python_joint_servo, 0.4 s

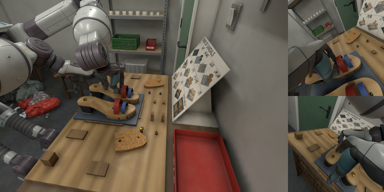R joints 142 33 -97 132 56 -67 90, 594 105 92, 8 19 -98, 91 38 15, 112, tips 21 -14 152, 29 117 157, 6 121 156. L joints 154 25 -118 103 96 -108 163, 721 136 76, 7 6 -100, 6 -100 -6, 1, tips 24 -42 135, 27 -70 137, 9 -56 79. Torso joints 283. Base. Camera 949 -414 463, -15 79 -59, 98 19 0
right.servo_j([2.478, 0.572, -1.696, 2.307, 0.969, -1.171, 1.571])
right.gripper.move(0.112)
right.move_thumb(0.021, -0.014, 0.152)
right.move_index(0.029, 0.117, 0.157)
right.move_middle(0.006, 0.121, 0.156)
left.servo_j([2.683, 0.433, -2.062, 1.794, 1.682, -1.882, 2.839])
left.gripper.move(0.001)
left.move_thumb(0.024, -0.042, 0.135)
left.move_index(0.027, -0.070, 0.137)
left.move_middle(0.009, -0.056, 0.079)
torso.move(0.283)
base.move(0.000, 0.000, 0.000)

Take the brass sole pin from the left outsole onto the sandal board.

right.servo_j([2.479, 0.571, -1.695, 2.305, 0.975, -1.170, 1.569])
right.gripper.move(0.119)
right.move_thumb(0.022, -0.014, 0.151)
right.move_index(0.029, 0.130, 0.154)
right.move_middle(0.006, 0.130, 0.155)
left.servo_j([2.697, 0.441, -2.053, 1.805, 1.678, -1.888, 2.815])
left.gripper.move(0.000)
left.move_thumb(0.028, -0.066, 0.120)
left.move_index(0.032, -0.049, 0.122)
left.move_middle(0.009, -0.056, 0.078)
